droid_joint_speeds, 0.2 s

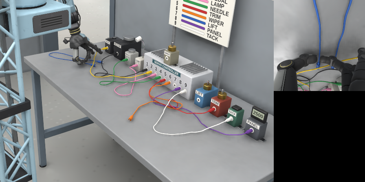R joints -46 83 -6 69 -21 32 48, 679 443 11, 19 -23 -96, 96 27 12, 6, tips 0 -18 156, 30 120 160, 0 11 157, -30 120 160. Torso joints 798. Camera -595 -1159 866, 65 61 -45, 70 -72 4

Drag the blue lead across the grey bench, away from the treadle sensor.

[0.01, 0.05, 0.01, -0.06, 0.00, 0.01, -0.01, 0.89, 0.000, 0.000, 0.000, 0.000, 0.000, 0.000, 0.000, 0.005, 0.002, 0.000, 0.000, 0.000, 0.000]
